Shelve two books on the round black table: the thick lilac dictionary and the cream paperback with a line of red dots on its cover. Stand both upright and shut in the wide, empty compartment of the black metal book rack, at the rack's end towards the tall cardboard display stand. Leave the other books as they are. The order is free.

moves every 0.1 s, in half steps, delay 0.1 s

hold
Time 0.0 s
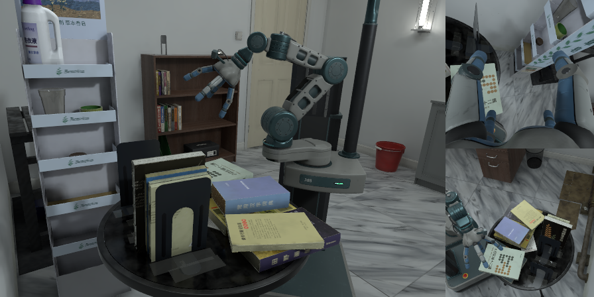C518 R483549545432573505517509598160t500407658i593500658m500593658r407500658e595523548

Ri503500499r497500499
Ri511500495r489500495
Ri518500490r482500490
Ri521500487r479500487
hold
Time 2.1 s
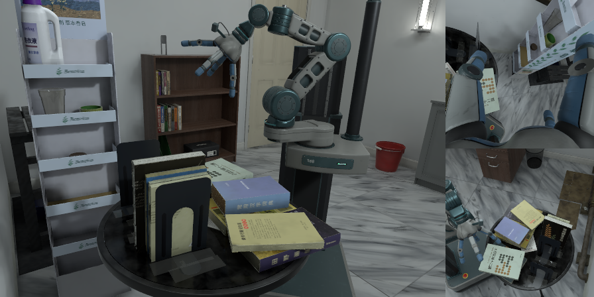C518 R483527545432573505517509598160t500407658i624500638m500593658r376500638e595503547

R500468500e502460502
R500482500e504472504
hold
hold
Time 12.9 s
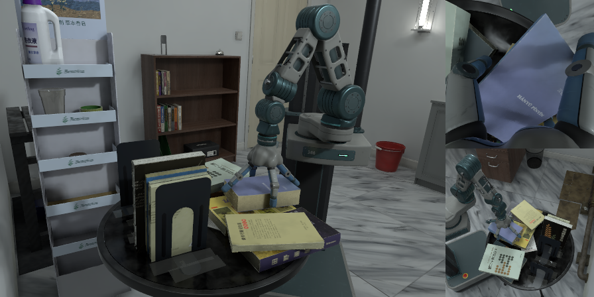C518 R532615486497600498531499405147t500417657i626500637m500583658r373500636e566486500

R500486500502498496500i498500502
R502458502504498496500r502500502
R504440504502502498500t500511500m500490500r502500502
R510442505496510502500t500512500m500489500
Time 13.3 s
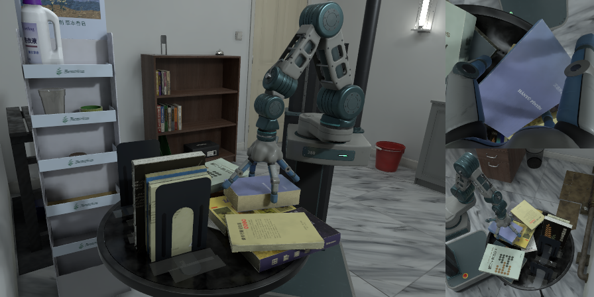C518 R533609486499600500532500405146t500418657i624500638m500582658r375500637e569485501

R514456505492518505500t500512500m500489500e564486526
R518474507491526509500t500512500m500489500e562492522
R523484509489530511500t500512500m500489500e560494522
R523490511487532511500t500512500m500489500e554492523
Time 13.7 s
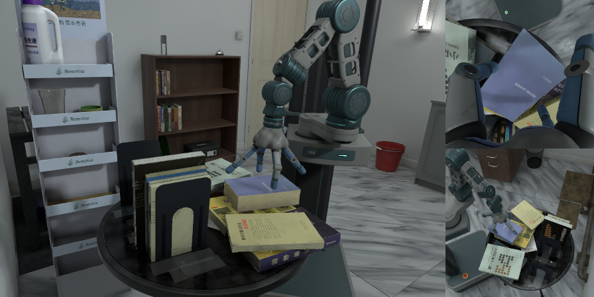C518 R536601487493600494517496402114t500435658i624500638m500568658r376500638e582481506

R523492509487532511500t500512500m500489500e554492523
R525494508487532511500t500505500m500489500e554496523
R525494508487534511500t500505500m500490500e554498524
R525492510487534513500m500495500
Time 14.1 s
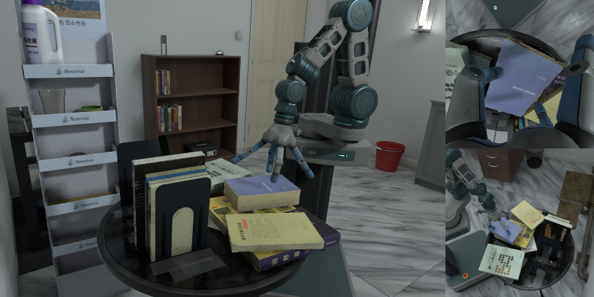C518 R541600489483598487494486401090t500447658i624500638m500555658r376500638e593480511

R525492510487532513500m500497499
R525494508487532511500t500508499i498500502m500490498r502500502
R525494508487532511500t500501500i500500499m500499500r500500499
R527492508489532511500
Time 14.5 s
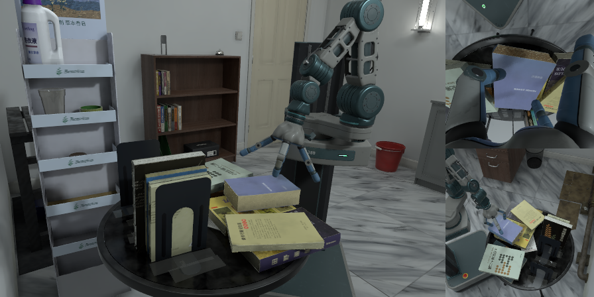C518 R545598491471594483472475407076t500453657i623500639m500547657r377500639e604479516

R525492508489532513500r499500499
R524494506487532513500
R525494508487532511500
R525494508487534511500
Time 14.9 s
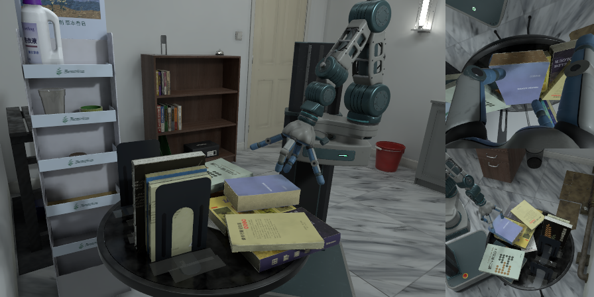C518 R550597492459590482454463419081t500450658i624500638m500550658r376500638e613479523

R525494508489534511500
R527494508489532513500
R524492506487532513500
R524494506487532511500
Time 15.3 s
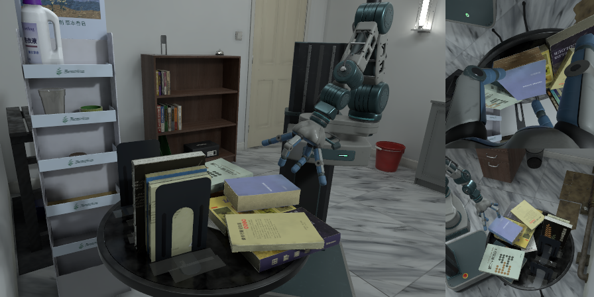C518 R555595494448584486440452436081t500450658i624500638m500550658r376500638e619480528

R522494507487534511500
R525494508487534513500e518512495
R524494506487534513500e520514495
R522492507489532511500e519514491
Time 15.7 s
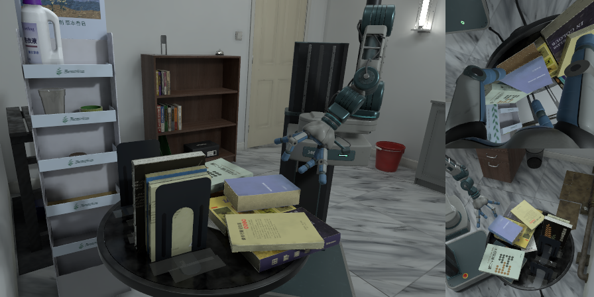C518 R560594496438578491432441457081t500450658i624500638m500550658r376500638e623482528

R516494503491524509500
hold
hold
hold
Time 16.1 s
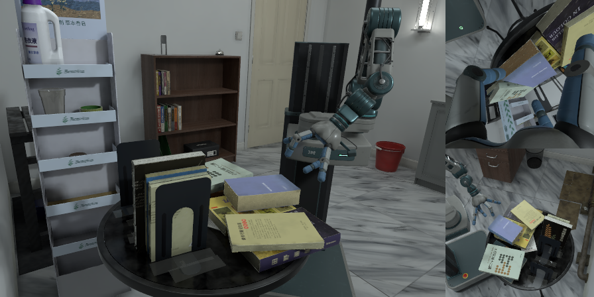C518 R563592497433574496430435470081t500450658i624500638m500550658r376500638e626484527

hold
R497530492488500507500e494524472
R495560486477500514500
R497572484475498514500
R500500500500500500500
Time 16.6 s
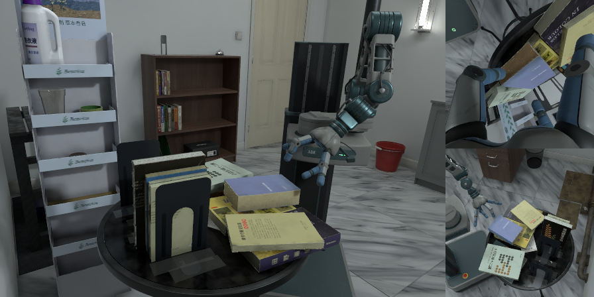C518 R562598495430571490433430476081t500450658i624500638m500550658r376500638e625489520

hold
hold
hold
hold
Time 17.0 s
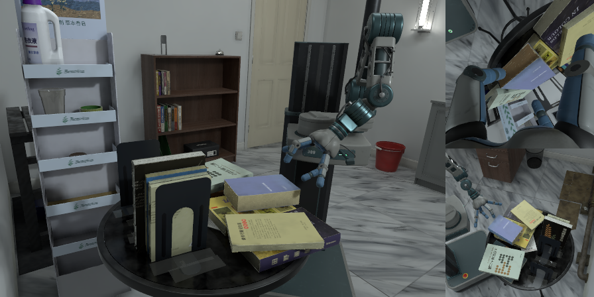C518 R562598495430571490433430476081t500450658i624500638m500550658r376500638e625488520

R498502498t500499500m500501500
R489518491494498502500t500498500m500502500
R481536483488494503500e478530469
R479544485488494503500e476542468
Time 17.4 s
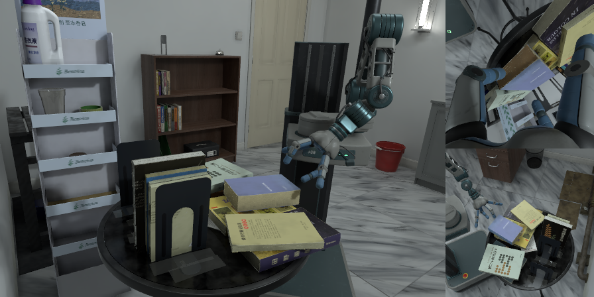C518 R561600494430570489433429476083t500449658i624500638m500551658r376500638e624490518

R485544489488494503500e478542463
R489544493490494503500e480544465
R492542495494496500500
R490534497496498500500
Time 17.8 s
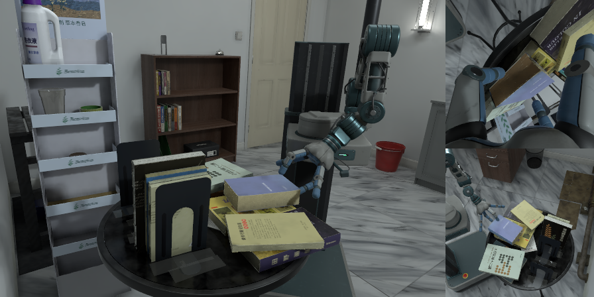C518 R557609491429567481436426480085t500448658i624500638m500552658r376500638e619499510

R486526495
R475516492
R467508490
R461500489
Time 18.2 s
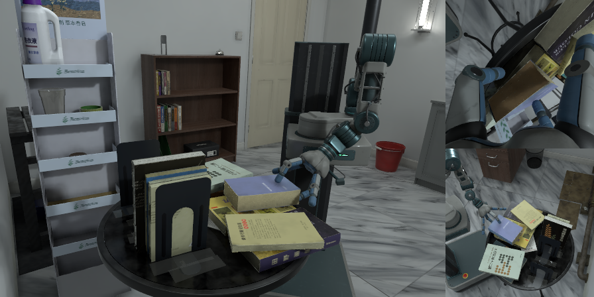C518 R554615490429567479436426480085t500448658i624500638m500552658r376500638e615504506

R459492487500500500500t500501500m500498500
R473470490508510501500m500499500
R487446491518520505500t500501500
R495432488524526506500t500508499i499500501m500492499r502500502
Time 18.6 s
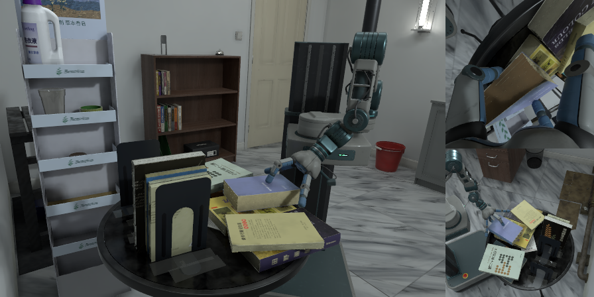C518 R547613488428567482436426480086t500446658i624500638m500551658r376500638e610502505

R493432490526528506500t500516497i496500504m500481496r505500504
R489436491526528506500t500524494i493500506m500469490r507500506
R487440491526528506500t500523493i492500506m500470489r507500506
R483444489524530506500t500519493i493500505m500478490r507500505
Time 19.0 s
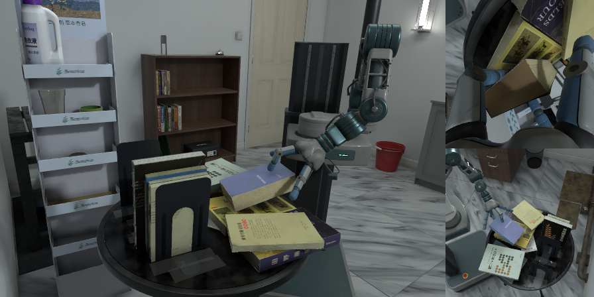C518 R545600487424565508435427479058t500457656i621500641m500534654r380500642e616497502

R481448487524530506500t500514495i493500505m500486494r507500505
R479448485526528506500t500517494i493500505m500482491r507500505
R477452485527526508500i493500505m500481491r507500505
R473456486525526508500t500525491i493500505m500472486r507500505
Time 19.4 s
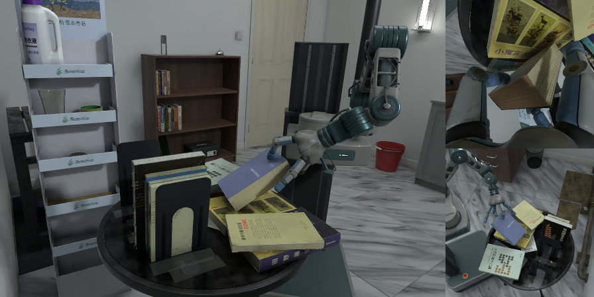C518 R541589485426558535434428479046t500462654i612500648m500528652r388500648e615500492

R473462488522526507500i493500504r507500504
R482476493514518505500t500524492i494500504m500471485r504500502
Rt500520494m500470484
Rt500516495i497500502m500474486r503500502
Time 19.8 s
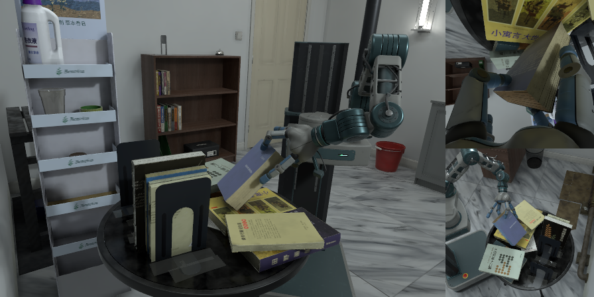C518 R536582483432549555432429479045t500466654i604500653m500530655r396500653e609506479

Rt500519493i500500499m500470483r504500502
Rt500522491i502500499m500468481
Ri500500499m500467480r501500500
Ri498500501r501500500
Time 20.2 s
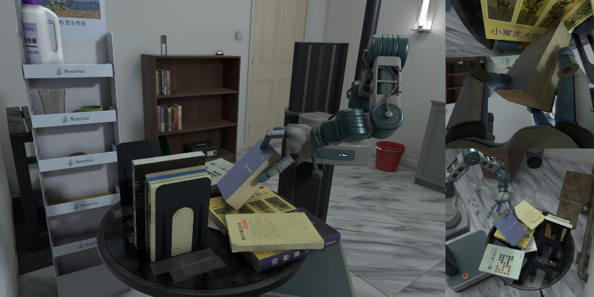C518 R536581483432548556433429479045t500465655i603500654m500529655r400500655e609506478

Ri498500501r502500501
Ri497500502
hold
Ri499500500r501500500
R488492495504500496500
R465482488509498481500e467492492
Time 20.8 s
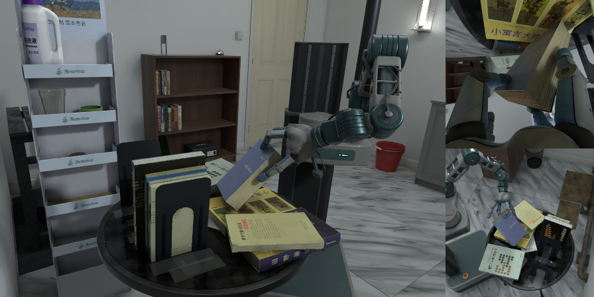C518 R536581483432548556433429479044t500465655i599500656m500529655r402500656e609506478

R447474483512498471500i498500501e451486491
R441474482512500467500e439490482
R443474484512498467500e439492482
R447476483512494469500
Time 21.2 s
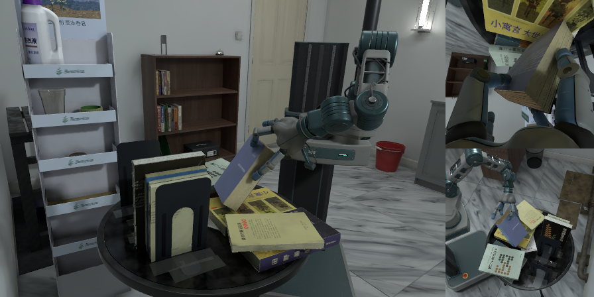C518 R528577481442556559421444475044t500465655i599500655m500529655r403500656e600503476

R457476489512488475500
R468472494513480483500
R480468499511474489500
R486464505510468495500t500522492m500466479
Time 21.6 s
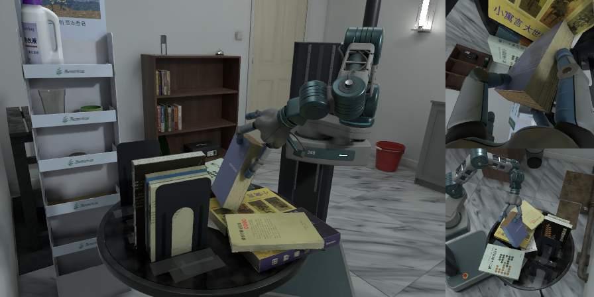C518 R519573478449561560414464464045t500465655i599500655m500529655r403500656e591501475

R488464507508464497500
R489464509506464500500
R485466511506464500500
R481470509508464499500
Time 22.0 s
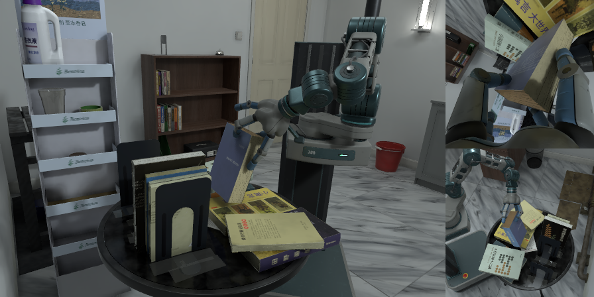C518 R515566479438561549425470442044t500465655i599500655m500528655r403500656e596494483

R479476509508464499500
R479482509508464499500
R481486511508464499500
R481488511508464499500
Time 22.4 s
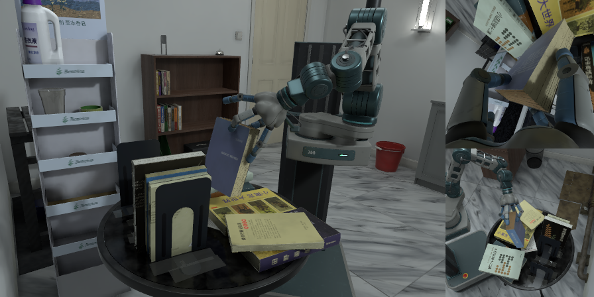C518 R510562481428560535442476422044t500465656i599500655m500528655r403500656e599488493

R481490509506464500500
R479492509506464500500
R479492509508464499500
R477492510508464497500
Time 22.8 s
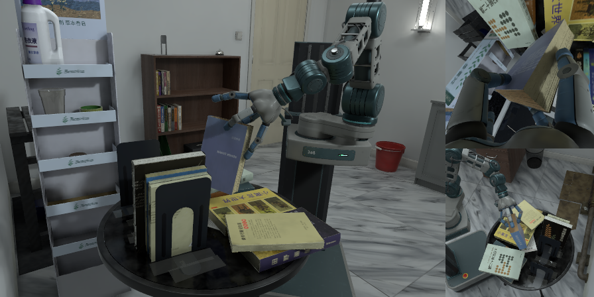C518 R505561483422560518465481408044t500465656i599500655m500528655r403500656e602483503

R477494510506464498500
R477494510506464498500
R479496509508464499500
R478496507506464500500
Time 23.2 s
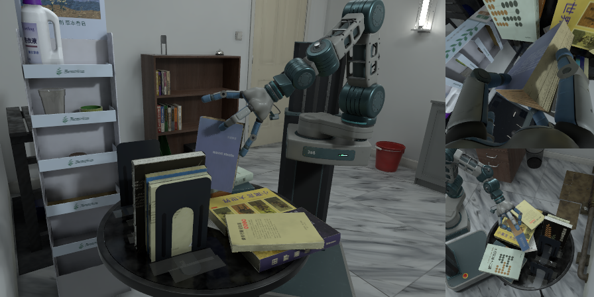C518 R500561484421561500490488401044t500465656i599500655m500528655r403500656e602480510

R476496508506464498500
R476494508506464498500
R474494508508464497500
R476496506506462500500e473506514
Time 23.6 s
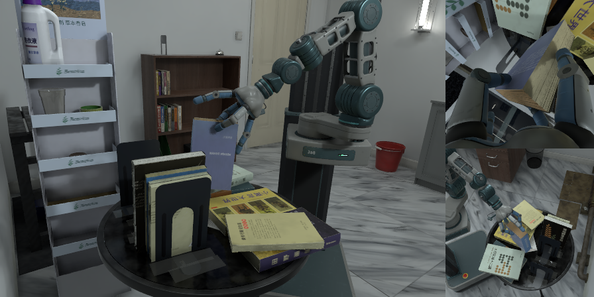C518 R495562485424563484516493401044t500465656i599500655m500528655r403500656e601479514

R474496506506462500500
R476496508506464498500
R480496507506472498500t500522491m500466478
hold
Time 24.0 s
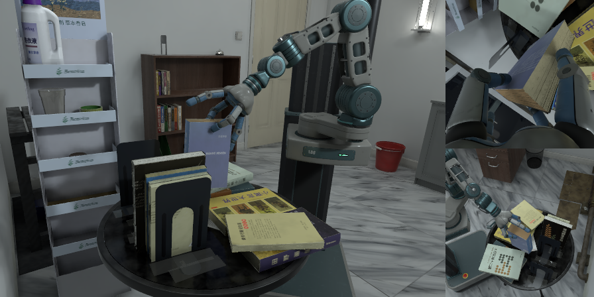C518 R490562486432566468541498409044t500465656i599500656m500528655r403500656e594480516

hold
R502494500498500502500
hold
hold
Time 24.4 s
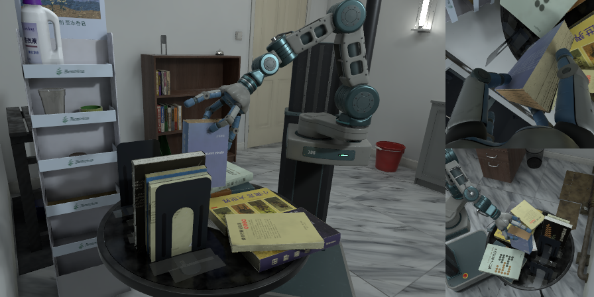C518 R489562486435567464547499412044t500465656i599500656m500528655r403500656e591481517

R469494484502498500500
R434494466504496500500
R413496458504496500500
R417498461504496500500
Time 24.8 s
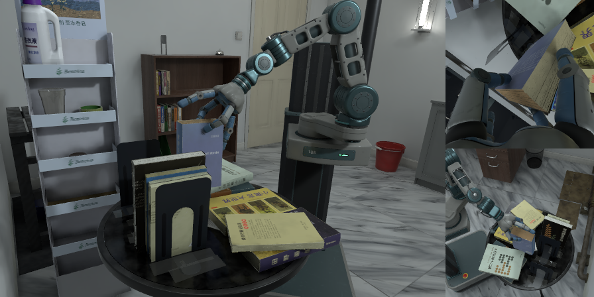C518 R482562483436568465548500412044t500465656i599500655m500528654r403500656e585482515

R425502463504496500500
R428514465
R434526468502498502500
R442536472
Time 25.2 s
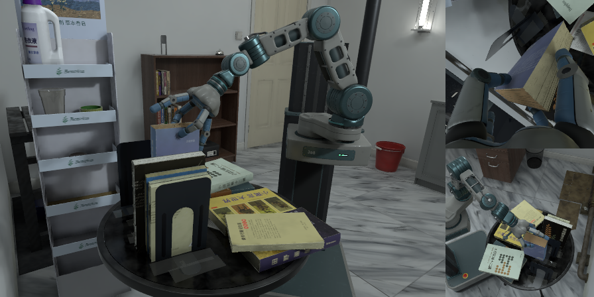C518 R465565474438570465551502414044t500465656i598500656m500528654r403500656e569487510

R454542477
R467546482
R479540489
R488536495
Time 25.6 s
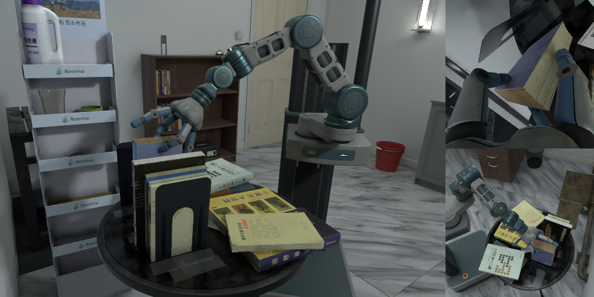C518 R454574469438570465551503414044t500465656i598500656m500528654r403500656e556494506

R494526498
R500520500
R502508502
hold
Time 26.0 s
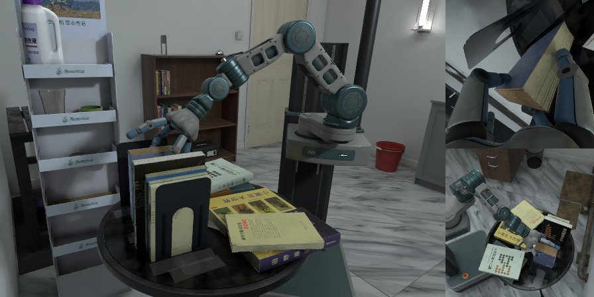C518 R452581468437570465551503414044t500465656i598500656m500528654r403500656e552497505

hold
hold
R506508500502500498500t500517494i499500500m500474485
Rt500506498m500491496
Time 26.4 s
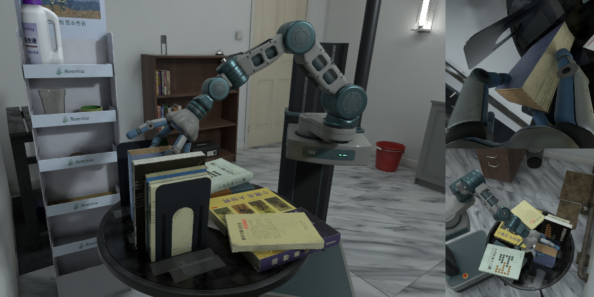C518 R452581468437570465551503414044t500464656i598500656m500528654r403500656e552497505

R506508502t500499500i500500501m500501500
Rt500499500i500500501m500502500
hold
Ri500500499
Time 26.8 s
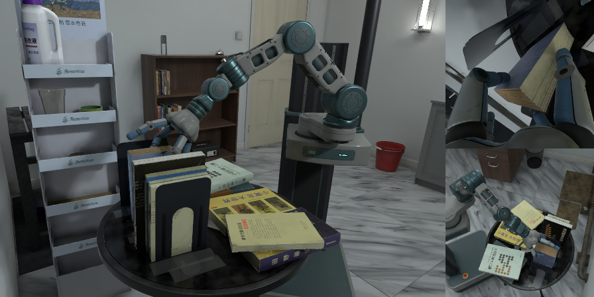C518 R452581468438570465551503414049t500462656i599500656m500530654r403500656e552497505

hold
R504498502i500500499
R510490503
R516478507t500501499
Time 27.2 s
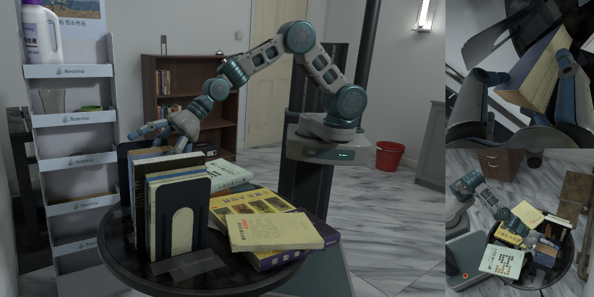C518 R453581468438570466551503414050t500462656i598500655m500530654r403500656e552497505

R525466512m500499500
R529458518
R533450518
R533448518i502500500m500501500r498500499
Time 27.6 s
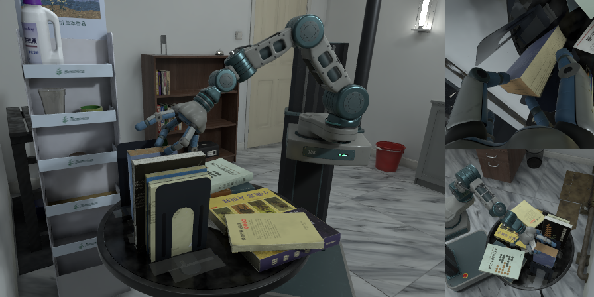C518 R458574471438570466551503414049t500462656i598500655m500530654r403500656e558493507

R523466511t500500501i512500494m500506502r487500493
R508486505t500499501i515500491m500507502r482500489
R500500500t500499501i514500491m500507502
Rt500499501i511500492r488500491
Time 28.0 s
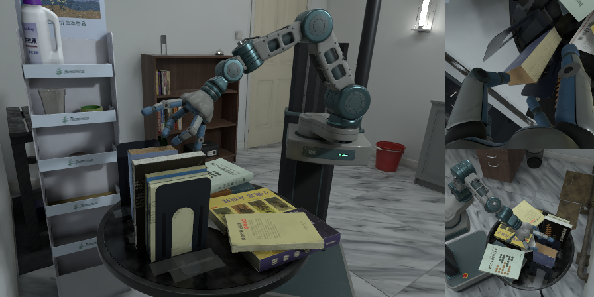C518 R462568473438570466551503414054t500462656i610500649m500535656r390500648e565489509

Ri511500491m500503501r492500494
R522504497500504494500t500487501m500514501r494500496
R566510492503508486500t500475500i506500495m500526501r496500497
R600514489507512480500t500466500m500535500r496500497
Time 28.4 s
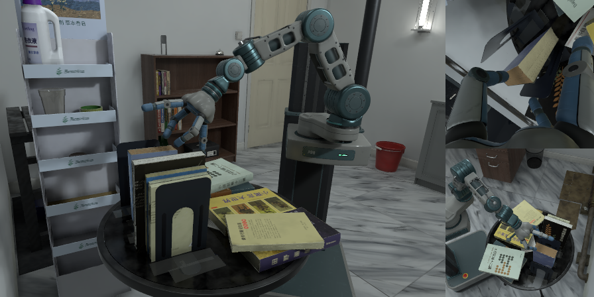C518 R465569473439572467550501413072t500454658i622500640m500544657r379500641e566488508

R609516489508514475500t500468500m500538500
R607518489508514473500t500475500m500531499
R609518487508514473500t500486500m500520499
R609520485508514473500t500490499
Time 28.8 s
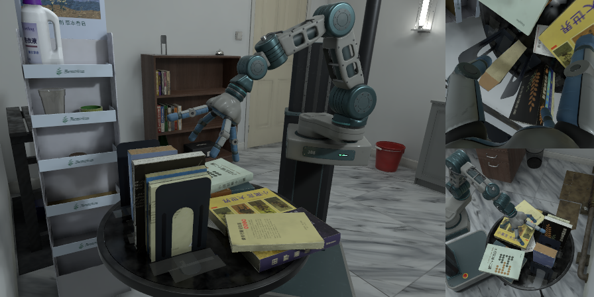C518 R488572470450583476541498409153t500415658i624500638m500587658r377500639e579484507

R603522481508514473500
R594526470508514473500e529504486
R583530452508512475500e517512477
R572536437508512475500
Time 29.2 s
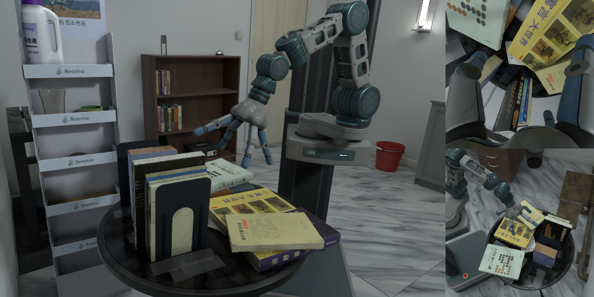C518 R509577466464592485531496405160t500407657i624500638m500592657r376500639e589483506

R561542424508512475500
R555546416508514475500
R552546412506514476500
R549548419504512476500
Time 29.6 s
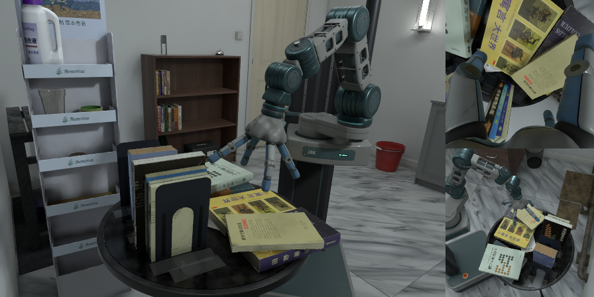C518 R523586450479598493521498402160t500407657i624500638m500592657r376500639e586487496

R543554427505510478500
R532564444505510480500
R522574462505510480500
R511562479503508484500
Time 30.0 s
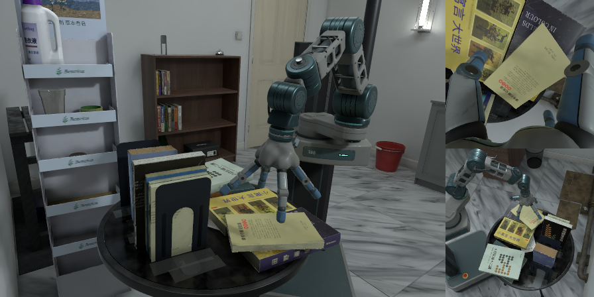C518 R532599436494600499512500401160t500407657i624500638m500593657r376500639e579495483

R501530492
R500506500
hold
hold
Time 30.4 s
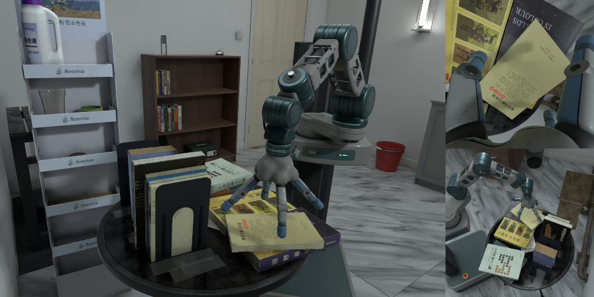C518 R533605434500600500509500400160t500407657i624500638m500592657r376500639e574500479

R500518500
R502536498
R502542498
R500538500
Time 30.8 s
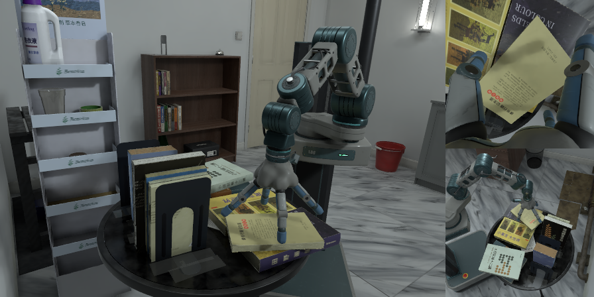C518 R533610434500600500509500400160t500407657i624500638m500592657r376500639e573502478

R500534502
R500530500e498520494
R500516500
R500504500500498500500
